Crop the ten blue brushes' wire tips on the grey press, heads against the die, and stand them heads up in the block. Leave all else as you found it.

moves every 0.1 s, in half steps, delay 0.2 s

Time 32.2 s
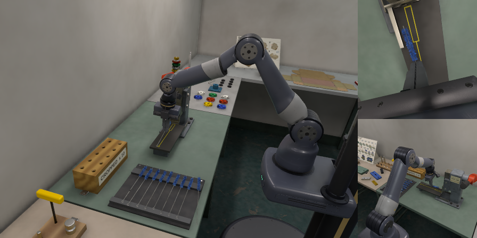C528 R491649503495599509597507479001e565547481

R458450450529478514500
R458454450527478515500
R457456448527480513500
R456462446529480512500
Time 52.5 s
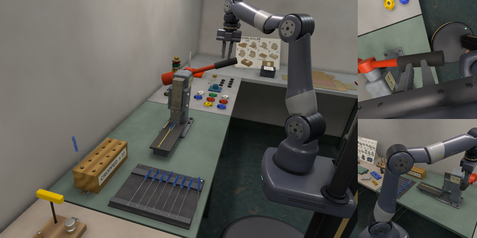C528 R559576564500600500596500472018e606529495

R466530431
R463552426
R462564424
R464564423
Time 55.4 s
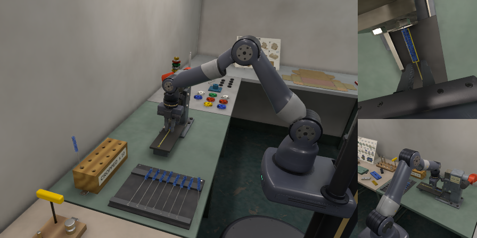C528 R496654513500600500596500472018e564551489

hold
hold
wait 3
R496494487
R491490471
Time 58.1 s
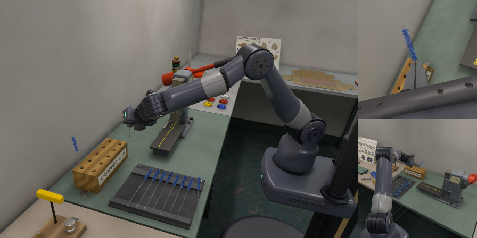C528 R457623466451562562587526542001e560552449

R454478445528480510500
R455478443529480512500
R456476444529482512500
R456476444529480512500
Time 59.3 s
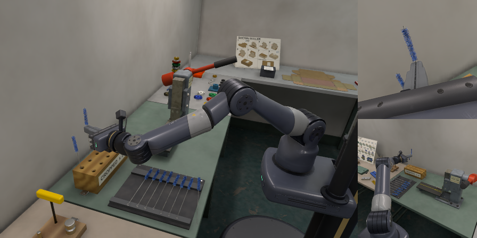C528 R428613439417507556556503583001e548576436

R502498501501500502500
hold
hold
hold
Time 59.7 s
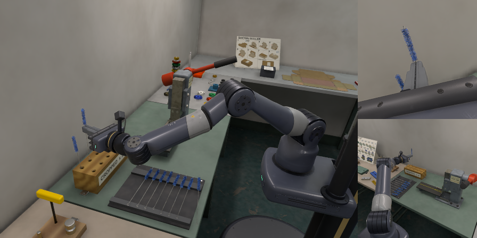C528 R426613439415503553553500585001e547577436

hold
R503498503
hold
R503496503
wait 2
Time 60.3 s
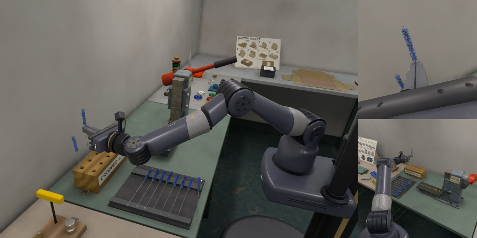C528 R426613440416503553553500585001e547577436

hold
R502508501
R502520501
R502534501
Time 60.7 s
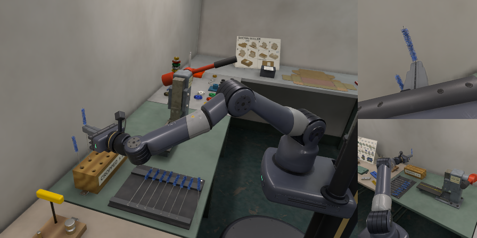C528 R426613440416503553553500585001e547577436

R502546501
R502556501
R502560501
R502552501
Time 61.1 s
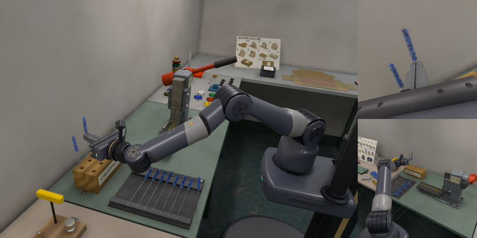C528 R426623440415503553553500585001e546581436

R502538501
R502520501
hold
hold
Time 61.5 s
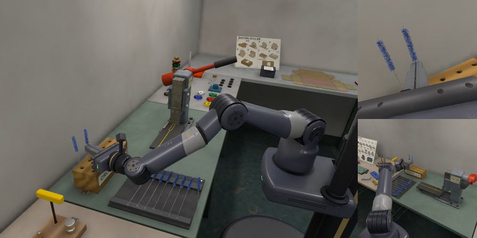C528 R426633440416503553553500585001e543588435

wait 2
R504498501500500500517
R508496500498500499500
R517494493493502498500
R528496487491508497500
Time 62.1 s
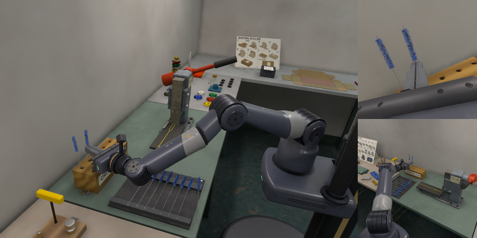C528 R426634439416503553553500585005e543589435

R536500487484512495500
R541502492475516493500
R541506498472520490500
R535510500471520488500
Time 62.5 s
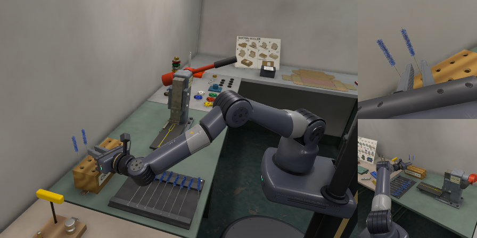C528 R431633437418510557558505582018e546584433

R534514502469520488500
R535512504470520490500
R534512502472520490500
R534510500472520490500
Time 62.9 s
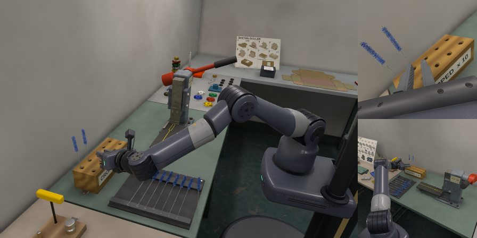C528 R440636437431532564571518568018e548579431

R535512500470520490500
R536512502470520490500
R534512502472518490500
R535512500471520488500
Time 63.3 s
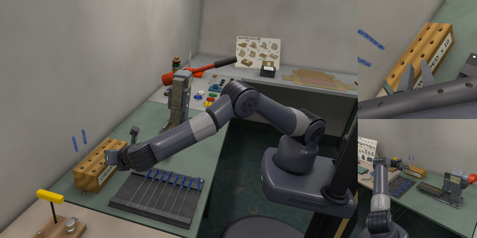C528 R447640437444552564582526551018e550575431

R535512498469520488500
R535510498470520490500
R535510500472520490500
R535510498472520490500
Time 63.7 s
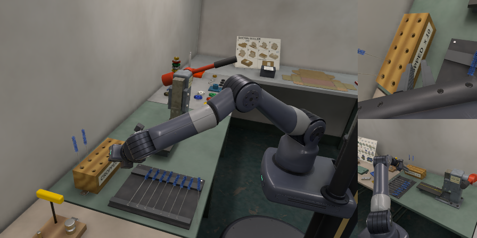C528 R455643436458570558590528532018e551571434

R535512498470520490500
R534510496469518488500
R536508495471518488500
R536510495472520490500
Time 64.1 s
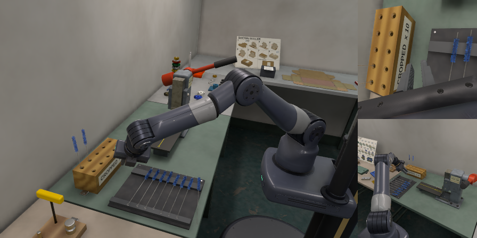C528 R462646436472584546596525512018e552567437

R534510496470520490500
R534508496470520490500
R534508496469520488500
R534508494471520488500
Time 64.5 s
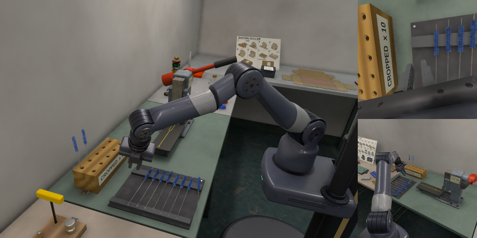C528 R468648434483593531598519496018e553564442

R530516495472518490500
R523524493472518492500
R513526496479514492500
R508524498486510494500
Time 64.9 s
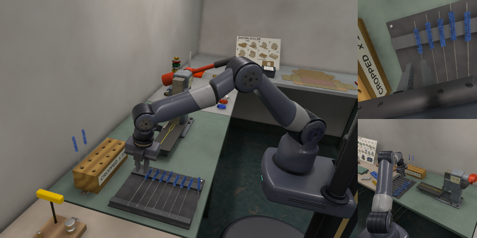C528 R476652433496600509597506476018e553561447

R504512501
hold
hold
R502498501498500501500
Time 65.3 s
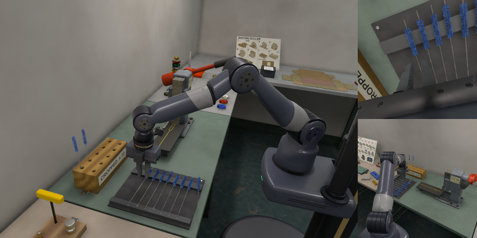C528 R477656432500600500595500470018e552562450

hold
hold
R502512501
R503526503
R503530503
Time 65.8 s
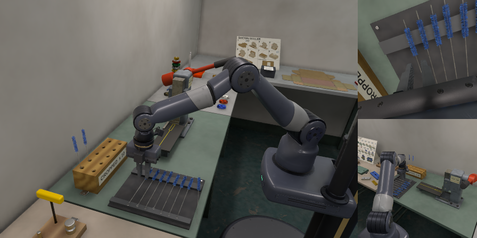C528 R477656432500600500595500470018e552562450

R502526501
R502514501
R502504501
hold
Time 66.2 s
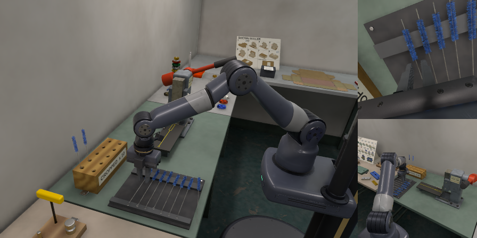C528 R477662432500600500595500470018e550565450

hold
R502496501500500500482
hold
hold
hold
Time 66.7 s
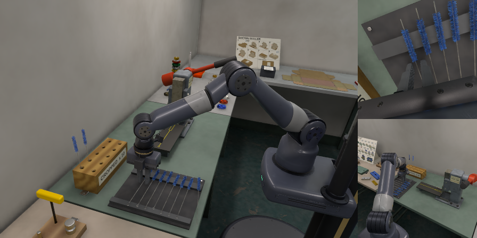C528 R477663432500600500595500470012e550565449

hold
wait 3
R502480501
R503458503
R505438515
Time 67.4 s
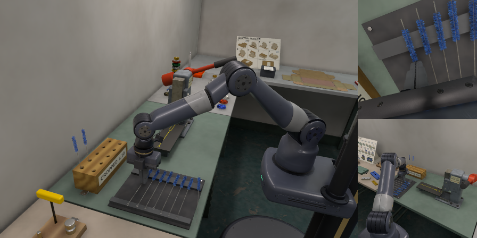C528 R477663432500600500595500470001e550565449

R510432533
R517450562500498500500
R522476587
R527494601
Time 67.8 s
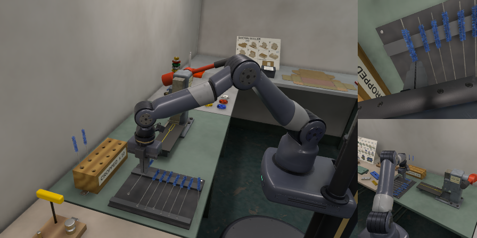C528 R478651436500600500595500470001e554559452

R528500604
R529502610
R529502608502498499500
R529502608
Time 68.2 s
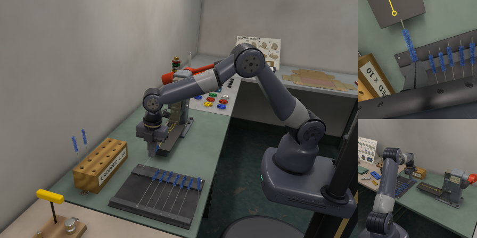C528 R482649454500600499596500471001e558552462

R528504606
R529502608
R528502606
R526508599
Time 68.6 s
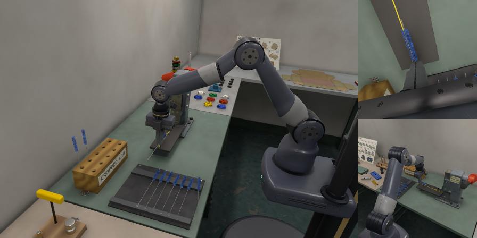C528 R488650481500600500596500472001e561549473

R524512587
R520514565
R513514544
R508508520
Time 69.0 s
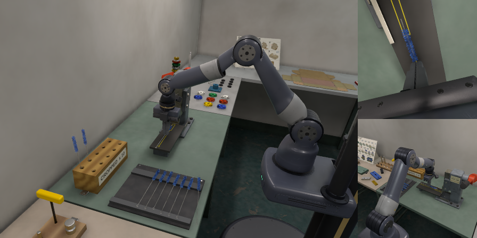C528 R493651500500600500596500472001e563549484

hold
R502498499
R502498499500498500500
hold
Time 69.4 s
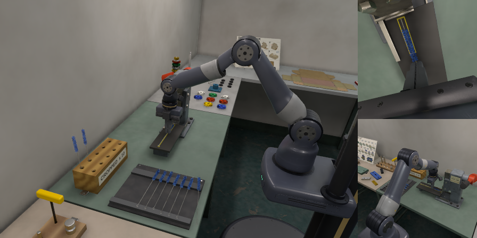C528 R495654508500600500596500472001e563550487

hold
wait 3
R501500498
hold
hold
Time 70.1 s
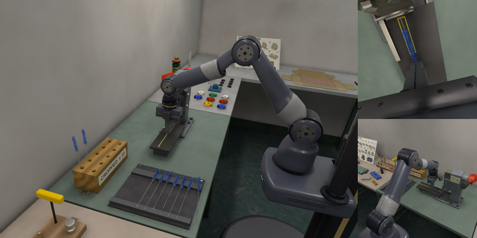C528 R495654508500600500596500472001e563550487

hold
R501498504
R502500508
R505500509
R505498511
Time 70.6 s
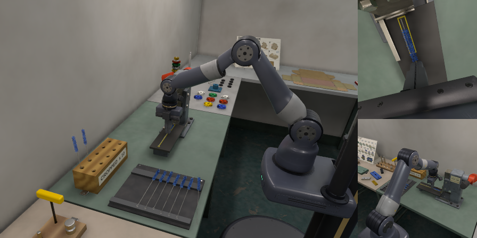C528 R495654509500600500596500472001e563550487

R505498511
R505498511
R505500511
R505498511
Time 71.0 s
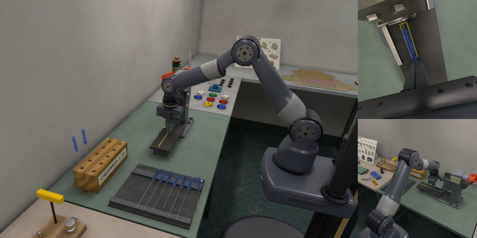C528 R496654511500600500596500472001e563551488

R505498511
R505498509
hold
hold
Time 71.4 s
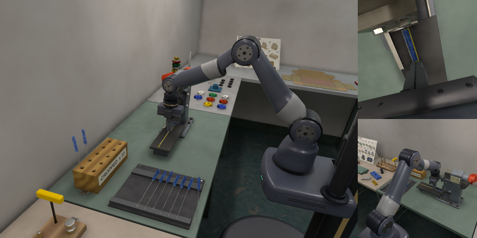C528 R497654513500600500596500472001e564551489

R501498502501500502517
hold
R502496499
R502492499
R504478499
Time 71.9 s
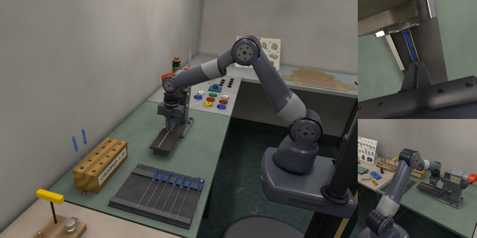C528 R497654514499600500596501472011e564551489

R510462499
R531446493
R555438487
R572432482
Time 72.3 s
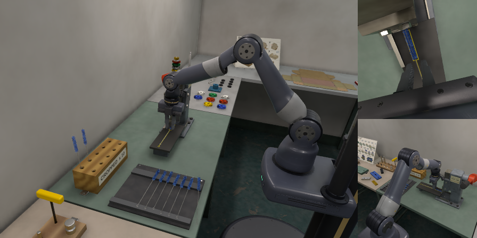C528 R497650513499600500596501472018e566548488

R580430482
R582428488
R580426496
R576422510
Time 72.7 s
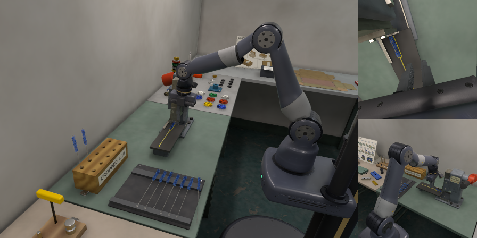C528 R512635510499600500596501472018e581536483

R572420524
R563422541
R555426556
R548428567
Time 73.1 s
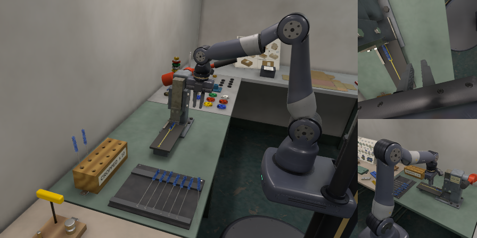C528 R528619512499600500596501472018e599527478

R541430573
R538432576
R538432578
R538434576
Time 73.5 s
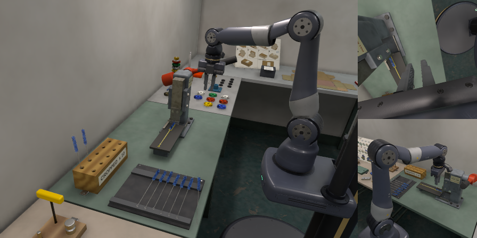C528 R539602526499600500596501472018e607525479

R538434576
R540432576
R540434576
R538440578
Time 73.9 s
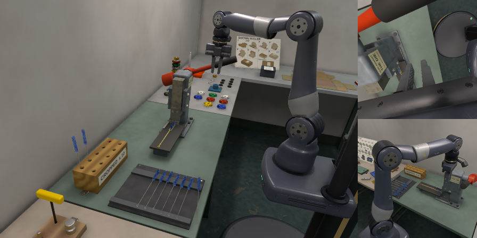C528 R546589541499600500596501472018e607526484

R537454574
R531482555
R527510534
R526538511
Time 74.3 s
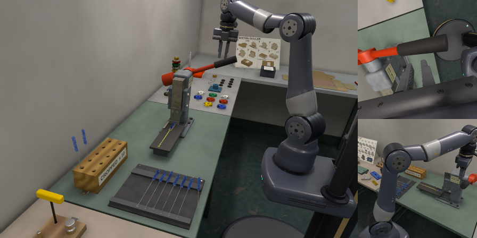C528 R555574560499600500596501472018e605529493

R530560495
R531584493
R529596493
R522598495
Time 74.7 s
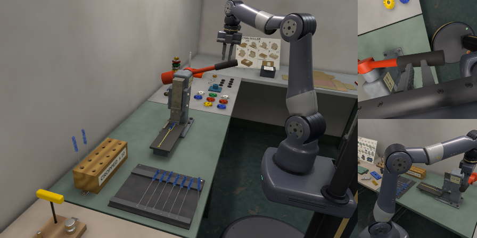C528 R561581564499600500596501472017e608528494

R514592498
R506582500
R501576502
R497576503
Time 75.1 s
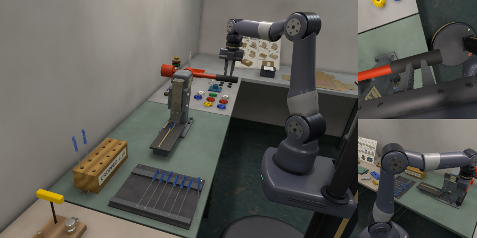C528 R565600562499600500596501472017e610528492

R495580504
R493568504
R495556504
R499528502
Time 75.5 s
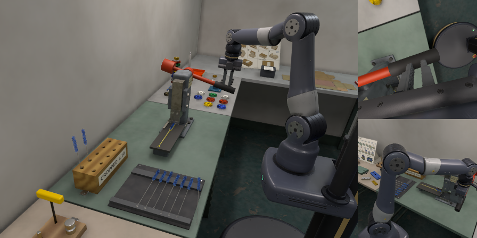C528 R565611563497600501596503473017e608528494

hold
hold
R506494500
R508472500
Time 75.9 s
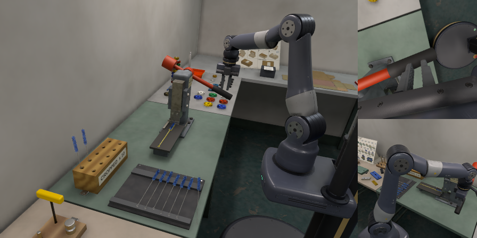C528 R564617563498600500596502473018e607530496

R510438499
R508414500
R499400502501502498500
R489400505
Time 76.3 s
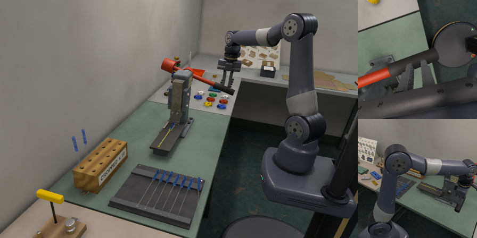C528 R565611563499600500596501473017e609528494

R478404509
R470408511
R467426510
R469450501
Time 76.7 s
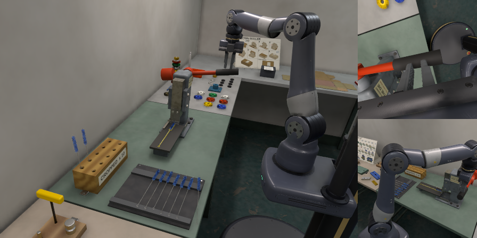C528 R563586563500600500596500472018e609528493

R470478478
R468504449
R466530431
R463552426
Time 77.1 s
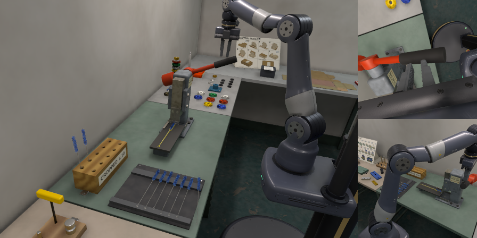C528 R557574562500600500596500472018e605530495

R462564424
R464566423
R464566423
R462566424
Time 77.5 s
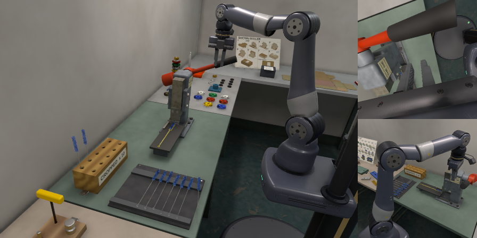C528 R550583549500600501596500472018e607526486

R462566424
R465566425
R463566426
R458568431
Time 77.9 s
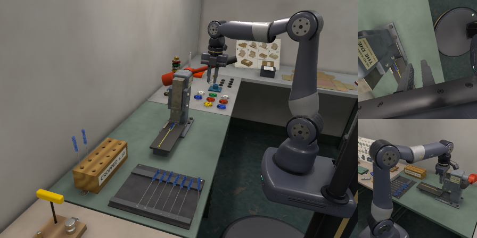C528 R540600530500600501596500472018e607525480

R452570439
R445574450
R435574465
R427572480
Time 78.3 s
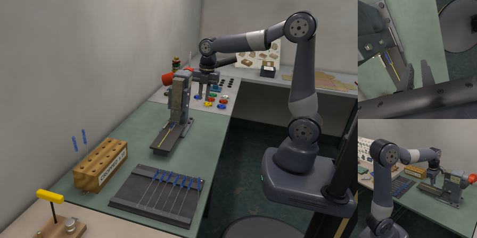C528 R531615514500600501596500472018e601526478

R424570496
R421568507
R419568516
R424566517501498502500
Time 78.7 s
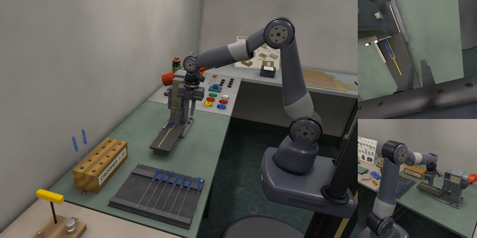C528 R515631509500600501596500472018e585534482

R442564516
R464558511
R481546506
R494532502
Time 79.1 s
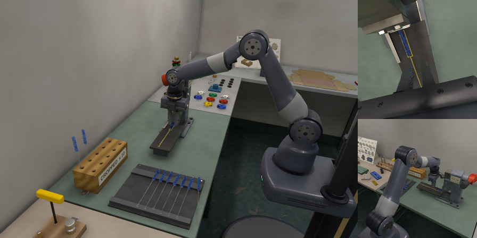C528 R499646512500600501596500473018e568546487

R502516499
hold
hold
hold
